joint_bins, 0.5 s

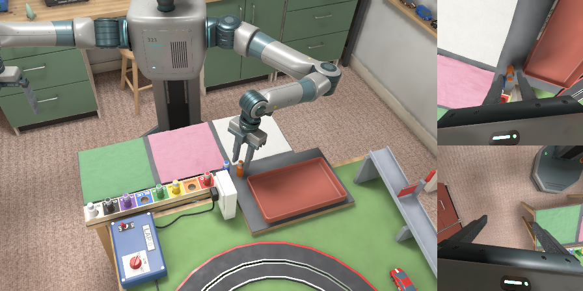R joints 124 78 -96 109 -74 113 -145, 449 -502 233, 0 0 -100, 0 100 0, 128. L joints 85 53 -77 115 90 -92 16, 566 262 73, 9 -10 -99, 70 71 -1, 39. Torso joints 560. Camera 1424 136 1130, -66 4 -75, 4 100 1

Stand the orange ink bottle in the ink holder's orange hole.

128 128 128 128 128 128 128 255 124 128 127 128 124 131 127 77 128
